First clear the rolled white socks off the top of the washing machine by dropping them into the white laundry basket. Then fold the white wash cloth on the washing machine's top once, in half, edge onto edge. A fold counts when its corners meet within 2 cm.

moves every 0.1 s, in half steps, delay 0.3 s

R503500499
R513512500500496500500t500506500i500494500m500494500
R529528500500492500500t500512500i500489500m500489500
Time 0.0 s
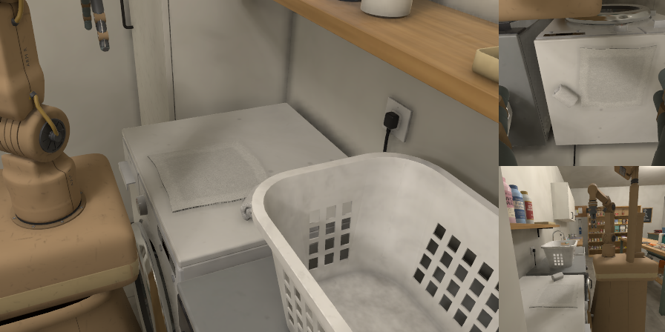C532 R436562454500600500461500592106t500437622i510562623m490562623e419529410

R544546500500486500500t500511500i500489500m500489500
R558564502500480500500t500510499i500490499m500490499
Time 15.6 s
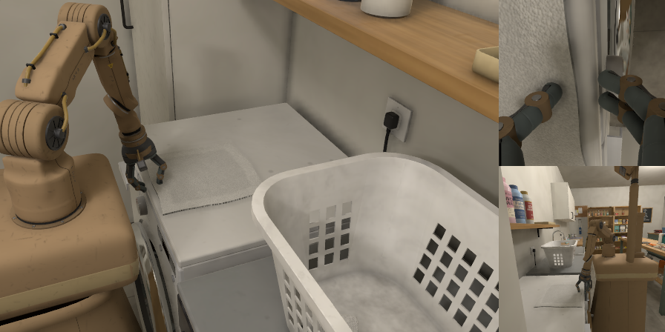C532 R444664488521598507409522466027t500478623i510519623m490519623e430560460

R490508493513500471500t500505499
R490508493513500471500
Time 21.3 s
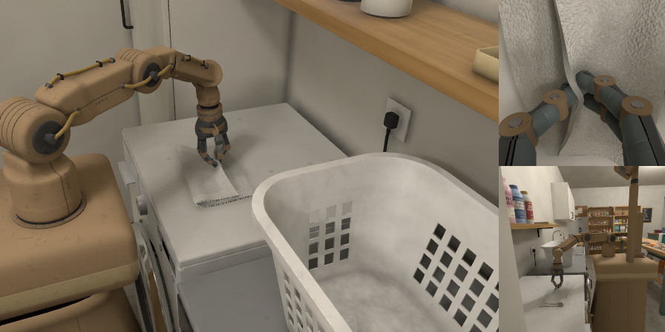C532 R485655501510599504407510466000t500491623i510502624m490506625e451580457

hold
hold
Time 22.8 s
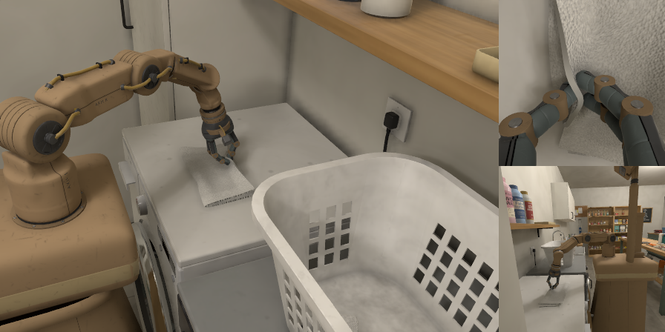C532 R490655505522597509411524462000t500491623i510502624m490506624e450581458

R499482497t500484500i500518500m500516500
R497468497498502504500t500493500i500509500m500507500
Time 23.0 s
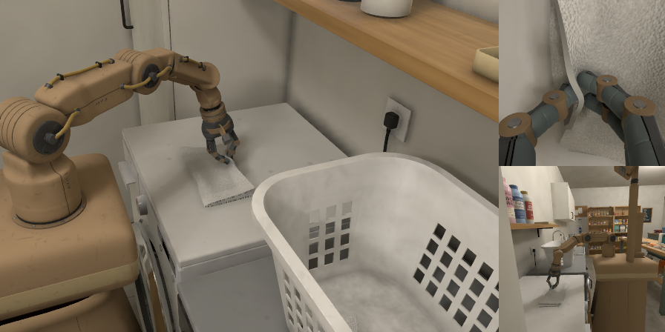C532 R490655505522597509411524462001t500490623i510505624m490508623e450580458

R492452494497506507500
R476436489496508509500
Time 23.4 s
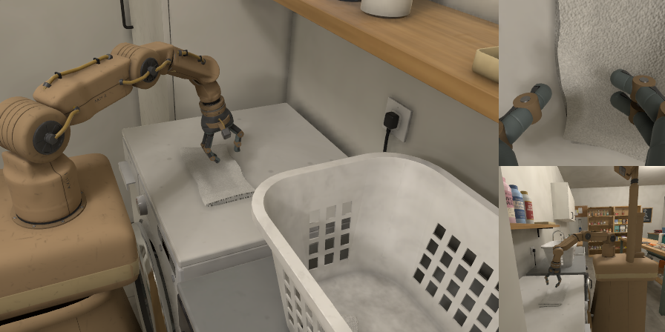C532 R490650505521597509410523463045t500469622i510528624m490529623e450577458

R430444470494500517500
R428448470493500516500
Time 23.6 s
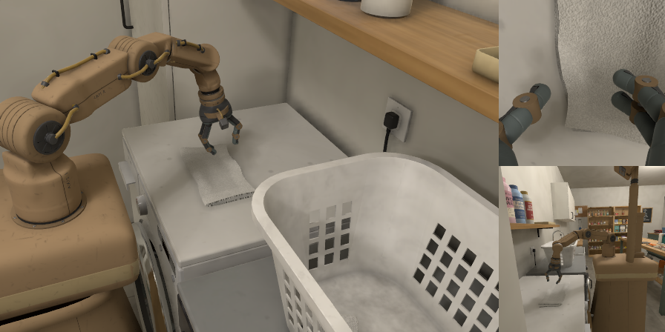C532 R487643504518598507408520465046t500469622i510530624m490529623e449572457

R434454470493500516500
R449466477494500513500
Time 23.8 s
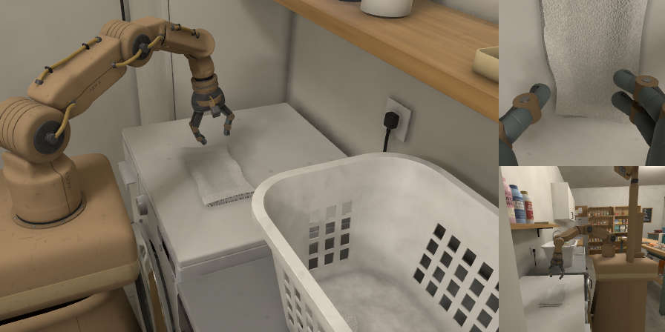C532 R481636502512599505407513466046t500469622i510530624m490529623e447564455

R465478484496500509500
R484488491
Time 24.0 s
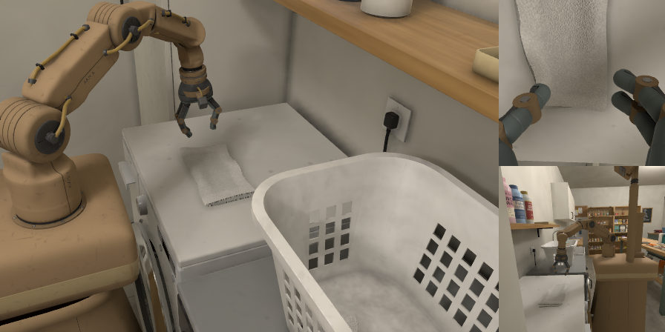C532 R473630499507600503406507465046t500469622i510530624m490529623e444557453

R497496497
hold
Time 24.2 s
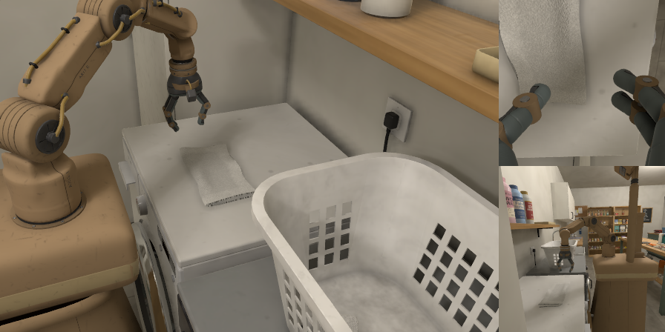C532 R467626497502600501406503465046t500469622i510530624m490529623e441553451

hold
R516510503502500495500
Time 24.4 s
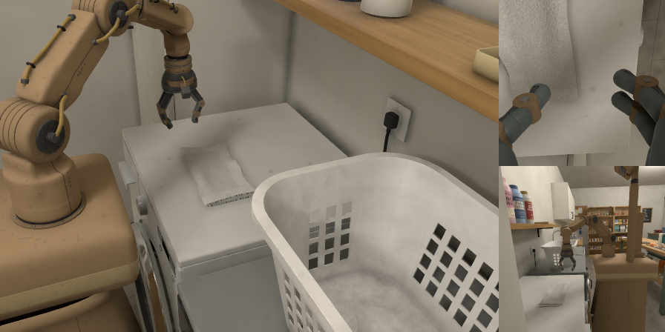C532 R464624496501600500406501465046t500469622i510530624m490529623e441551450

R533522510506500487500
R550532516509500480500
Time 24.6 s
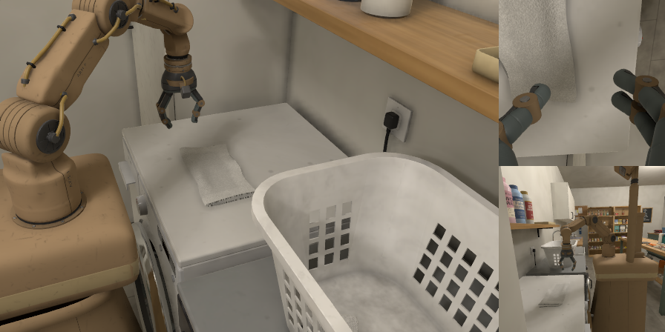C532 R464624496500600500406500465046t500469622i510530624m490529623e441551450

R561538521510500474500
R566542524511500470500
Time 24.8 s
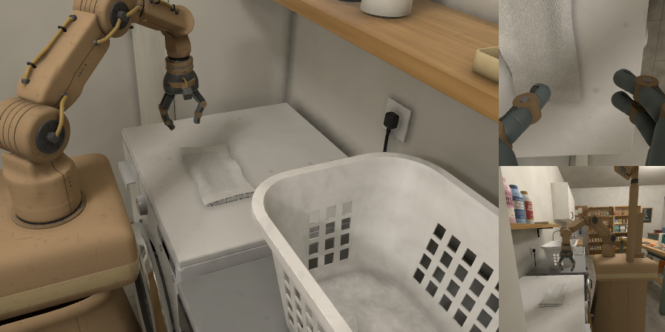C532 R468627497505600502406505465046t500469622i510530624m490529623e441553451

R570544525514500469500
R570544525514500469500
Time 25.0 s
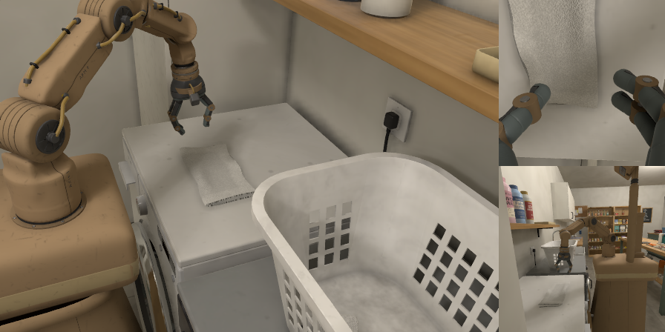C532 R473630499512599504407512466046t500469622i510530624m490529623e442554452

R570546525511500470500
R564552523510500474500
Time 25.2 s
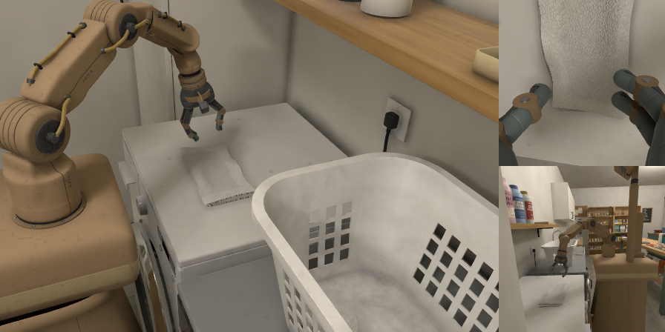C532 R480635502523597508409524466046t500469622i510530624m490529623e443557453

R556556521510500478500
R539554516507500485500
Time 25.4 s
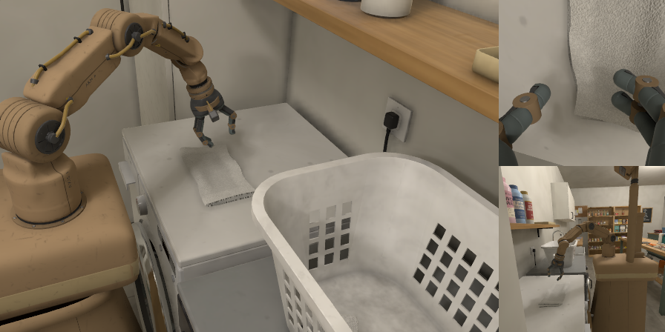C532 R488640504533593512412536468046t500469622i510530624m490529623e445562455

R522548510
R511536505
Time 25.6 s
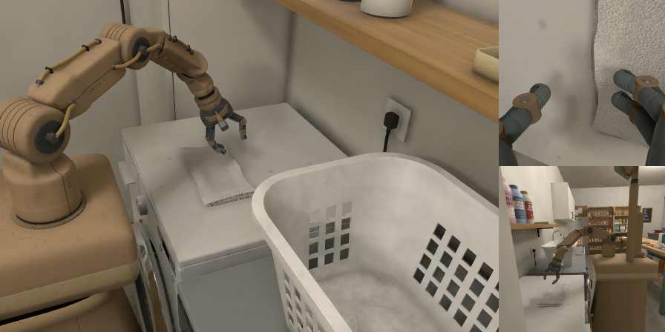C532 R495646507542590515416544469046t500469622i510530624m490529623e447568457

R505524502
R502518501
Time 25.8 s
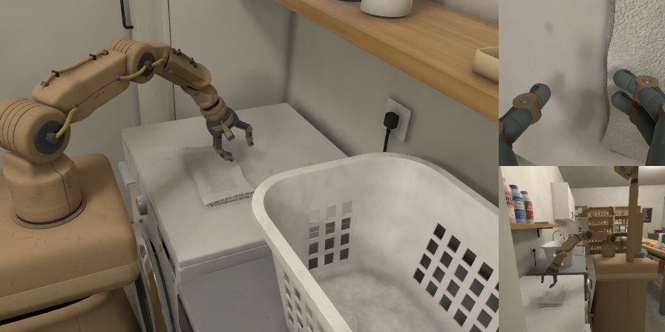C532 R499652508545588516418548470046t500469622i510530624m490529623e448575458

R500516500
R500510500
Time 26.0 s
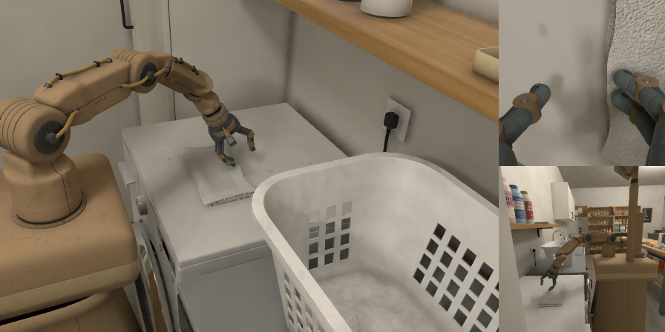C532 R500655509546587516418548470046t500469622i510530624m490529623e449580459

hold
hold
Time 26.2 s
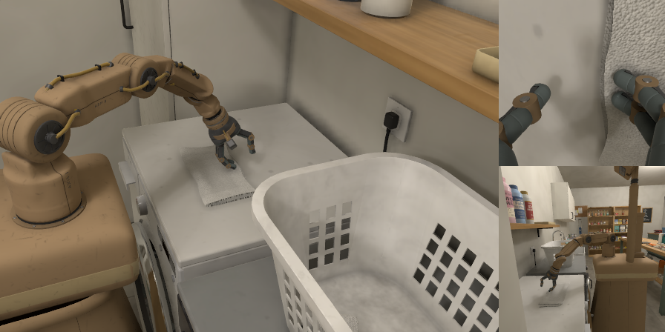C532 R500657509546587516418549470046t500469622i510530624m490529623e449583459

R499478497m500501500
R497454497499500502500
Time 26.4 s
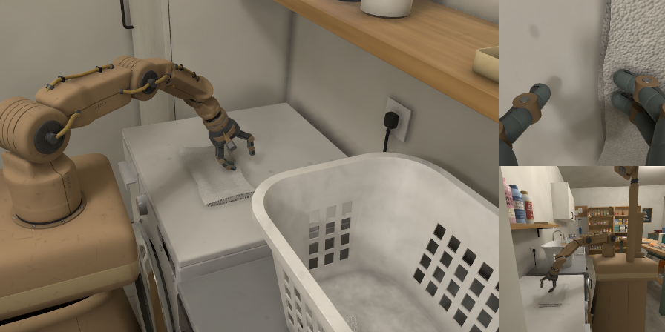C532 R500658509546587517418549470046t500469622i510530623m490529623e449584459

R484436491498500510500
R470430484494500517500
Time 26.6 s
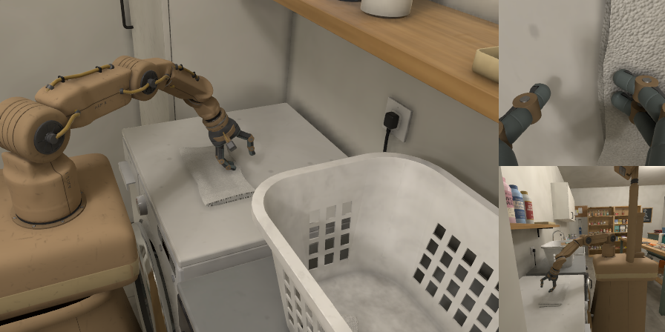C532 R500657509546587517418549470046t500469622i510530623m490529623e449584459

R457440478489500524500
R448452474489500530500
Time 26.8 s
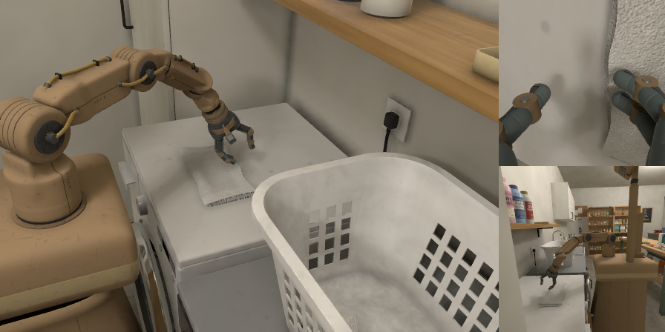C532 R499651509544588516417547470046t500469622i510530624m490530623e449580459

R444458473488500532500
R443458472488500532500
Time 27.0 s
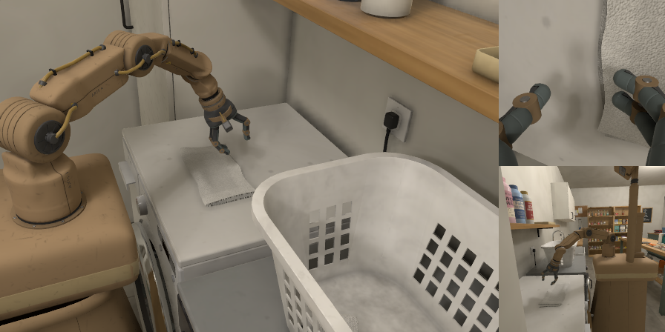C532 R493643507535593513413538468046t500469622i510530624m490530623e448569457

R444460473488500532500
R450464475489500530500
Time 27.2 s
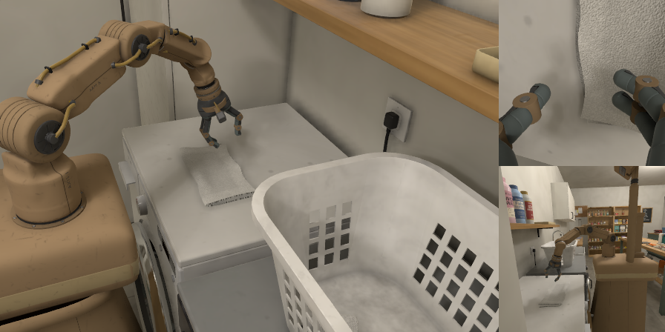C532 R488639505527596510410529467047t500469622i510530624m490530623e447567456

R463472481491500524500
R475482487493500516500
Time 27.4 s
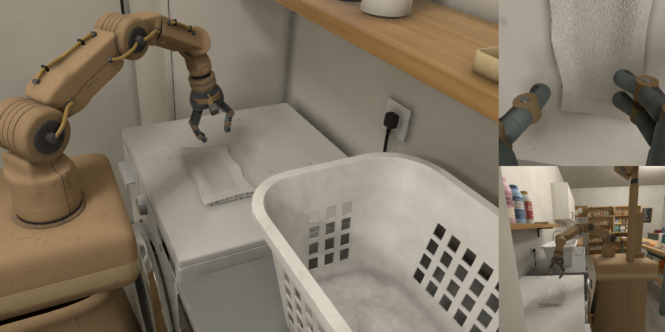C532 R480633501513599505407514466047t500469622i510530624m490530623e446562454

R486492492496500509500
R496498494
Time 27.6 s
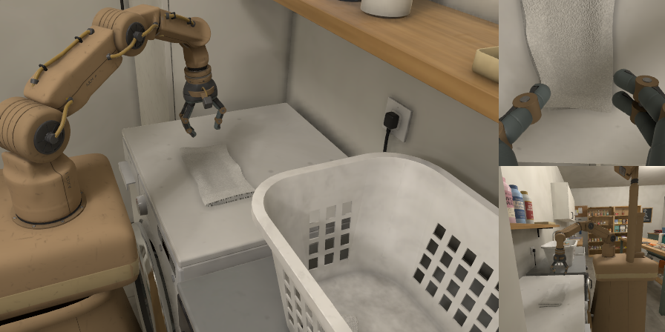C532 R476631500506600503406506466047t500469622i510530624m490530623e446561454

hold
hold
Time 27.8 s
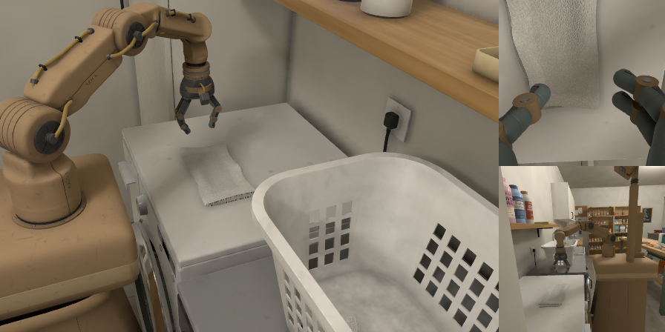C532 R474629499501600500406501466047t500469622i510530624m490530623e446561454

R501500498
hold
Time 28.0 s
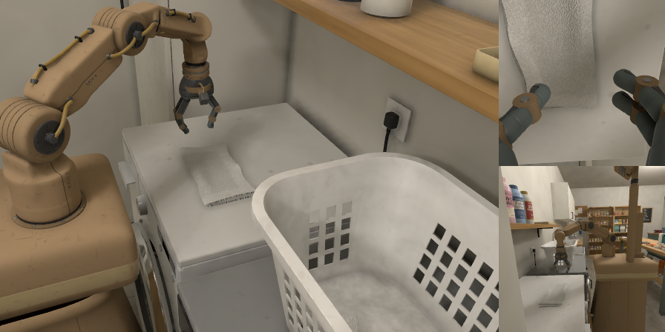C532 R474629499500600500406500466047t500469622i510530624m490530623e446561454

hold
hold
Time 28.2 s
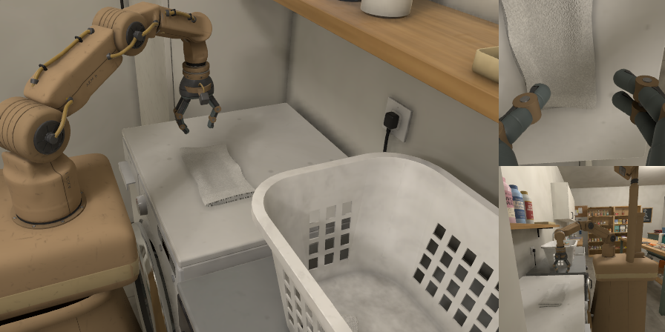C532 R474629499500600500406500466047t500469622i510530624m490530623e446561454

hold
hold
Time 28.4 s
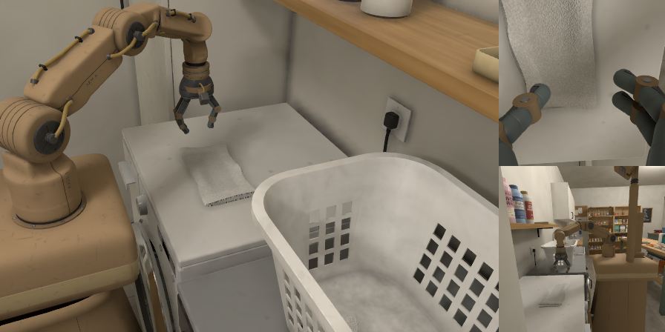C532 R474629499500600500406500466047t500469622i510530624m490530623e446561454

hold
hold
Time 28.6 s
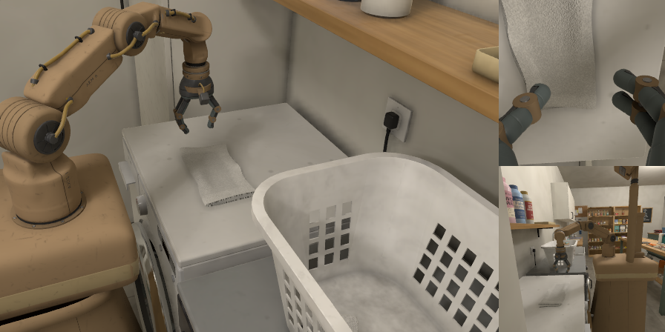C532 R474629499500600500406500466047t500469622i510530624m490530623e446561454

hold
hold
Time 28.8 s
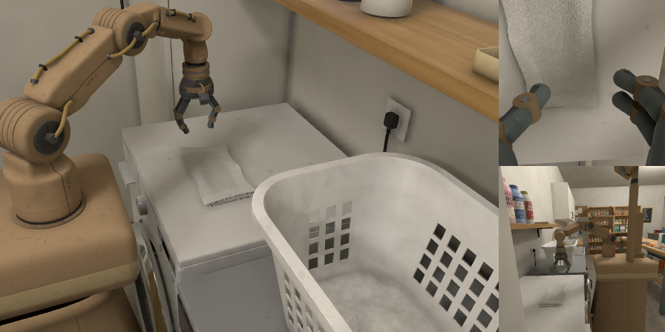C532 R474629499500600500406500466047t500469622i510530624m490530623e446561454

done
